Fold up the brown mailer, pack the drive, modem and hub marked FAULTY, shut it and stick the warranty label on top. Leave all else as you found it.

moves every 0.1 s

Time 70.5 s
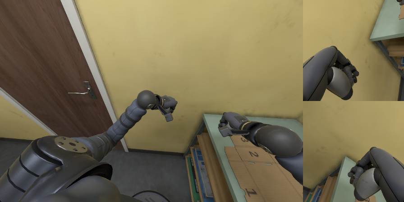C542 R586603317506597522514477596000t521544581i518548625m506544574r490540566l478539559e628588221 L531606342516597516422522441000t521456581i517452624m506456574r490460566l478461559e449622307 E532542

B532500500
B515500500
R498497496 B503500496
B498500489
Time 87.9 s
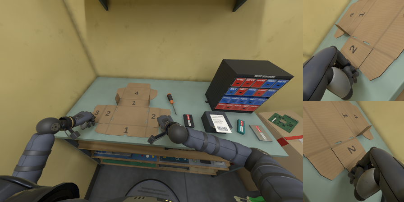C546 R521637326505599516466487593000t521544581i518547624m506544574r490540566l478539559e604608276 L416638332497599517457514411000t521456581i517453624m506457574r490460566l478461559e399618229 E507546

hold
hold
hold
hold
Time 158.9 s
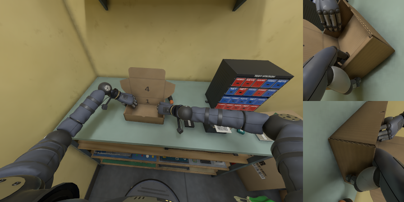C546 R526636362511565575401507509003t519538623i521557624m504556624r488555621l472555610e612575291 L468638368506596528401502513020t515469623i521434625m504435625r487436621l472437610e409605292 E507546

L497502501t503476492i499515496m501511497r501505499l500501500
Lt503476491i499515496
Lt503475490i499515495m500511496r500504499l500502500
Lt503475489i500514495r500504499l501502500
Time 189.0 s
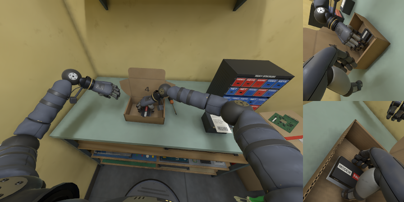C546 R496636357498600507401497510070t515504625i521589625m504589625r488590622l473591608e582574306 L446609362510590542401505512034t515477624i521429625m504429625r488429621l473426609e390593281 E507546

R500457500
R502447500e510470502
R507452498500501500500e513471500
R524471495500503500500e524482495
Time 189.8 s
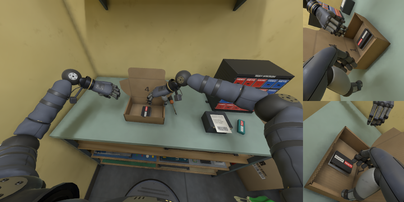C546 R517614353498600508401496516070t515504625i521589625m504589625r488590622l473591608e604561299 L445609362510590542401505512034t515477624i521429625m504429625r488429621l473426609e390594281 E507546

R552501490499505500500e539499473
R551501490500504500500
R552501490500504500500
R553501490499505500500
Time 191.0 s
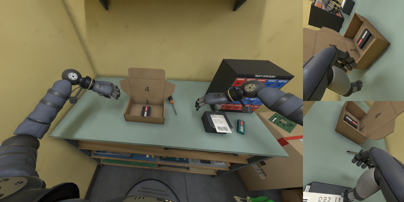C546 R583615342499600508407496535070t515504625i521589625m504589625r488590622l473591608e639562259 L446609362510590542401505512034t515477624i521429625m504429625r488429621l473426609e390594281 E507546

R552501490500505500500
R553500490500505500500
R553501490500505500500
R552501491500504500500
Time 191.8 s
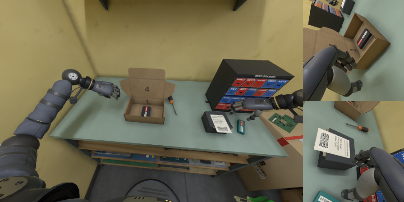C546 R631616333500600509413495549070t515504625i521589625m504589625r488590622l473591608e644560243 L446609362510590542401505512034t515477624i521429625m504429625r488429621l473426609e390594281 E507546

R549501491499504500500
R530501495500502500500
R510501498
R500499500
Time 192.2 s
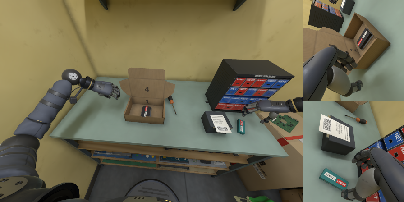C546 R645616331500600509415495552070t515504625i521589625m504589625r488590622l473591608e643560243 L445609362510590542401505512034t515477624i521429625m504429625r488429621l473426609e390594281 E507546

Re500497499
hold
hold
R500520501t500504500i500496500m500496500r500496500l500495501
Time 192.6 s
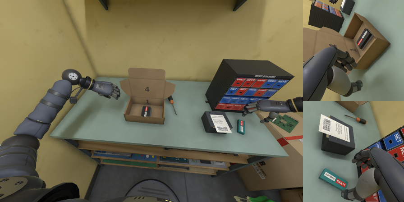C546 R645616331500600509415496552070t515504625i521589625m504589625r488590622l473591608e644560243 L446609362510590542401505512034t515477624i521429625m504429625r488429621l473426609e390594281 E507546

R500539502i500495500m500495500r500495500
R500547502t500504500i500495500m500495500r500495500
R501544501t500501500i500499500m500499500
R500532500t500507500i500497500m500499500e497508507
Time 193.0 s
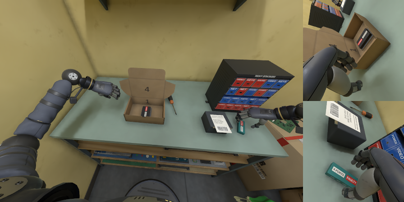C546 R645634331500600508415496552061t515508625i521584625m504584625r488584622l473586609e642565247 L446609362510590542401505512034t515477624i521429625m504429625r488429621l473426609e390594281 E507546

R500518500t500502500i500498500
R500509500t500508500i500495500m500497500
R500507499t500498500i500501500m500499500
Rt500498500
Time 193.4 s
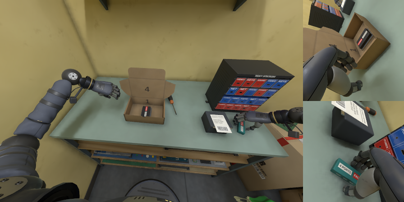C546 R645640331500600508415496552052t515514625i521581625m504583625r488584622l473586609e642567249 L446609362510590542401505512034t515477624i521429625m504429625r488429621l473426609e390593281 E507546

Rm500501500
R500500500t500497500
hold
Rt500503500i500496500m500496500r500496500l500496500
Rt500511500i500488500m500488500r500488500l500488500
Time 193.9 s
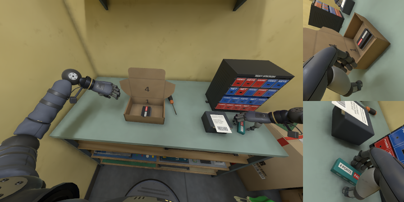C546 R645640331500600508415496552056t515511625i521582625m504582625r488583622l473585609e642567249 L446609362510590542401505512034t515477624i521429625m504429625r488429621l473426609e390593281 E507546

Rt500511500i500488500m500488500r500488500l500488500
Rt500511500i500488500m500488500r500488500l500489500
Rt500510500i500495500m500495500r500495500l500495500
Rt500504500i500495500m500495500r500495500l500495500
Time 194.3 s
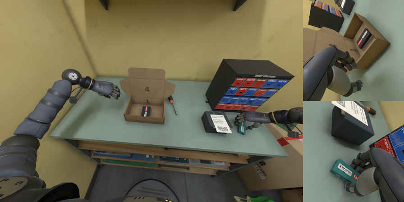C546 R645640331500600508415496552031t515523625i521569626m504569626r488569622l473571609e642567249 L446609362510590542401505512034t515477624i521429625m504429625r488429621l473426609e390593281 E507546

Rt500503498i500498499m500499499r500495500l500495500
Rt501509497i500494498m500498499r500498499
Rt501517496i499492498m500497499r500498499
Rt501517496m500497499r500498499
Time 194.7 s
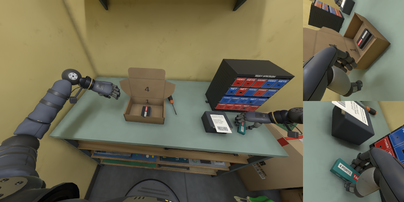C546 R645640331500600508415496552029t516524624i521568625m504568625r487567621l473566609e641567249 L446609362510590542401505512034t515477624i521429625m504429625r488429621l473426609e390593281 E507546

Rt500517496i499491498m500495499r500498500l500498500
Ri500489498
hold
Rr500497499
hold
R500499500
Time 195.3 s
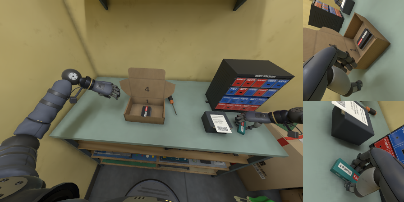C546 R645640331500600508415496552029t516524624i521568626m504567625r487567622l473564609e641567249 L446609362510590542401505512034t515477624i521429625m504429625r488429621l473426609e390593281 E507546

R500494500
R499486500
R496471500
R491458501
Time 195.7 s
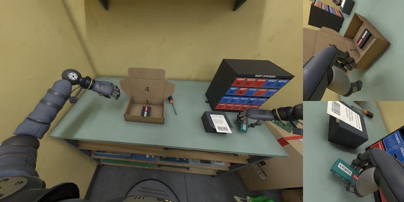C546 R644633331500600508415496552029t516524624i521568626m504567625r487567622l473564609e642565246 L445609362510590542401505512034t515477624i521429625m504429625r488429621l473426609e390593281 E507546

R481454504
R474460504
R481476503
hold
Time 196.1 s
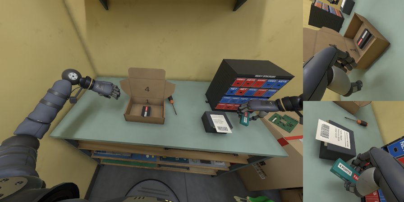C546 R636617333501600508415496552029t516524624i521568626m504567625r487567622l473564609e644560243 L446609362510590542401505512034t515477624i521429625m504429625r488429621l473426609e390593281 E507546

Rt499517496i500490497r501498500
R501500500
R497497500
R483486503
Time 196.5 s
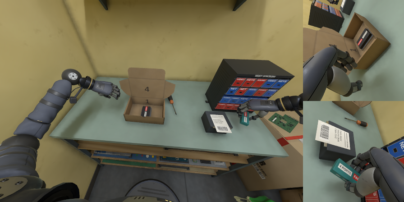C546 R635617333500600508415496552029t515523624i521567625m504567625r488567622l473564609e643560243 L445609362510590542401505512034t515477624i521429625m504429625r488429621l473426609e390593281 E507546

R469477506500499500500e501491501
R457482508500497500500
R451493509500495500500
R448501509500495500500
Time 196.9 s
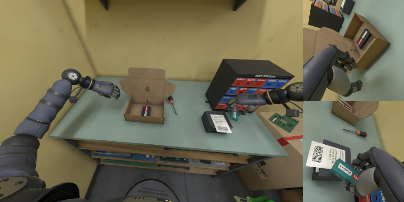C546 R619610336500600508413496549029t515523624i521567625m504567625r488567622l473564609e643558245 L446609362510590542401505512034t515477624i521429625m504429625r488429621l473426609e390593281 E507546

R448501509500495500500
R448500509500495500500
R448499509500494500500
R448500509500494500500
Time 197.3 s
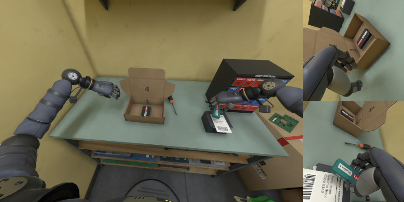C546 R596611340500600508409497542029t515523624i521567625m504567625r488567622l473564609e641559253 L446609362510590542401505512034t515477624i521429625m504429625r488429621l473426609e390593281 E507546

R448500509500495500500e491500525
R449500509500495501500e489497528
R449500509500495501500e486499531
R448500509500495500500
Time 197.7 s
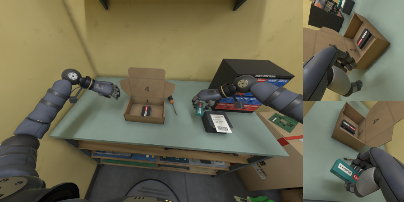C546 R571611344499600507406496534029t515523624i521567625m504567625r488567622l473564609e636559265 L446609362510590542401505512034t515477624i521429625m504429625r488429621l473426609e390593281 E507546

R448499509501494500500
R448499509501494500500
R449500509500495500500
R449501509500495500500e473500533
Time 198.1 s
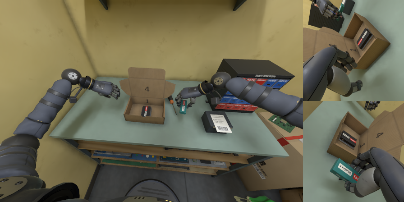C546 R549611348499600508403497526029t515523624i521567625m504567625r488567622l473564609e627561280 L446609362510590542401505512034t515477624i521429625m504429625r488429621l473426609e390593281 E507546

R449501509500495500500e471499532
R448502509500496500500e469498531
R448502509500496500500
R449501509501496500500
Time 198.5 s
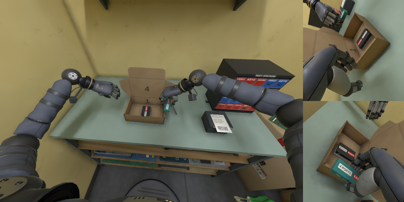C546 R526612352499600507402497519029t515523624i521567625m504567625r488567622l473564609e613560293 L446609362510590542401505512034t515477624i521429625m504429625r488429621l473426609e390593281 E507546

R449502509501495500500
R449502509500495500500e460501523
R449502508500496501500e457500522
R453506508501496501500
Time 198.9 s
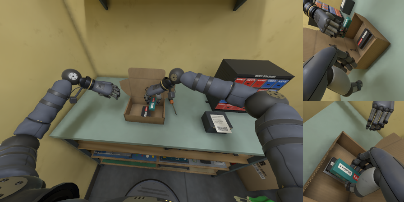C546 R504613355498600507401497513029t515523624i521567625m504567625r488567622l473564609e595561304 L446609362510590542401505512034t515477624i521429625m504429625r488429621l473426609e390593281 E507546

R460514507501497500500
R477529504500498500500
R493541501
R501538500e496518498
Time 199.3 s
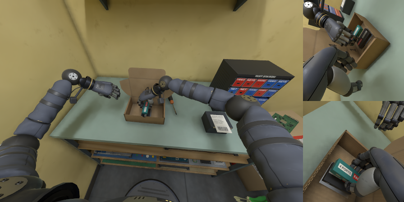C546 R496627357498600507401497510029t515523624i521567625m504567625r488567622l473564609e584569307 L446609362510590542401505512034t515477624i521429625m504429625r488429621l473426609e390593281 E507546

R501524500m501495498r500496499
R500513500501500500500
R500509499
hold
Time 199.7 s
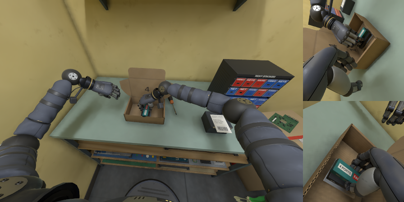C546 R496633357498600507401497510029t515523624i521567625m505567625r488567622l473564609e583572306 L446609362510590542401505512034t515477624i521429625m504429625r488429621l473426609e390594281 E507546

R501501500
hold
hold
Rt500513497i499493498m500497499r500498499 L520504496499499500500t500501500i500499500m500499500r500499500l500499500
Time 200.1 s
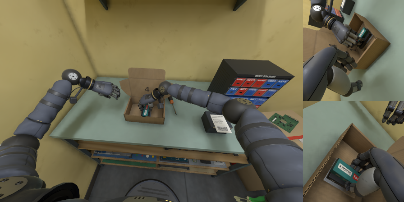C546 R496633357498600507401497510029t515523624i521567625m505567625r488567622l473564609e583572306 L446609362510590541401505512034t515477624i521429625m504429625r488429621l473426609e390594281 E507546

Rt500504499i500498499m500499499r500499500 L540508493497499500500
Rt500499500i500501500m500501500r500501500l500501500 L550510492496499500500i500499500r500499500
R501496500t500498500i500502500m500502500r500502500l500503500 L547508493497499500500
R500478500t500497500i500503500m500503500r500504500l500504500 L529505495
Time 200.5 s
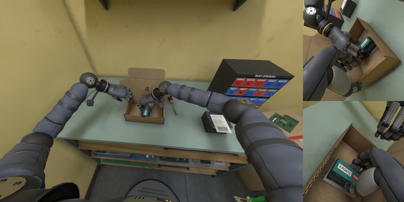C546 R496631357498600507401497510033t515521624i521569625m504569625r488568622l473566609e583572306 L466613359509592537401505510035t515478624i521428625m504428625r488427621l473425609e397598286 E507546

R500458499500501500500t500496500i500504500m500504500r500505500l500505500
R499451498500503500500t500494500i500509500m500509500r500510500l500513500 L500499499500500500500
R499456498500506500500t500496500l500512500e508470501
R500465498500512501500l500509500 L500500500
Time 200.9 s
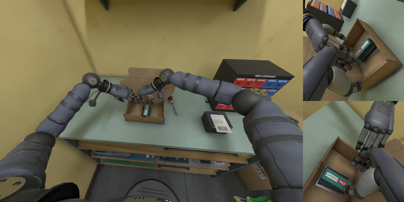C546 R496612357498600508401497517047t515515624i521578625m504578625r487578622l472579609e586561307 L467613359509592537401505510035t515478624i521428625m504428625r488427621l473425609e398598287 E507546

R501472498501516502500i500501500
R500475496501518502500
R500475495500518502500
R499475495500518502500
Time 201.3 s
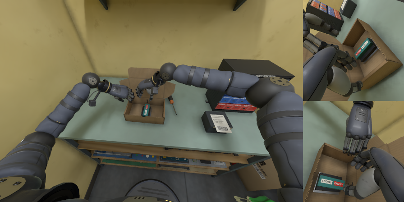C546 R496601355497600509409494542048t515515624i521578625m504578625r487579622l472581610e590550306 L466613359509592537401505510035t515478624i521428625m504428625r488427621l473425609e398599287 E507546

R499475496501519502500
R500474497501519502500
R500475497500518502500e498475497
R499475496500518502500
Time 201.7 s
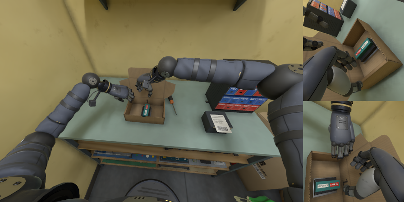C546 R496590354497599511424490565048t515515624i521578625m504578625r487579622l472581610e591540304 L466613359509592537401505510035t515478624i521428625m504428625r488427621l473425609e398599287 E507546

R499475496501519501500
R499475496501519501500
R499475496500518502500
R499475496500518502500
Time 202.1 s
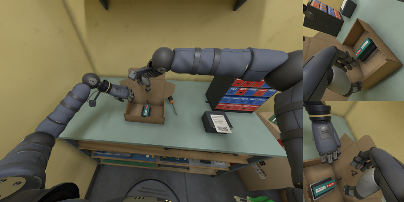C546 R496579352498599513445488583048t515515624i521578625m504578625r487579622l472581610e589532303 L466613359509592537401505510035t515478624i521428625m504428625r488427621l473425609e398599287 E507546

R500475496500518502500
R500475496501518502500e488478496
R500475498501518501500
R501479511500518501500
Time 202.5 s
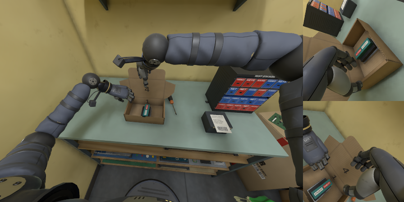C546 R496570351499599514467486593048t515515624i521578625m504578625r487579622l472581610e584523302 L466613359509592537401505510035t515478624i521428625m504428625r488427621l473425609e398599287 E507546

R503484525500518502500
R506487535501519502500
R507488538501519501500
R506488538501518501500e474496502
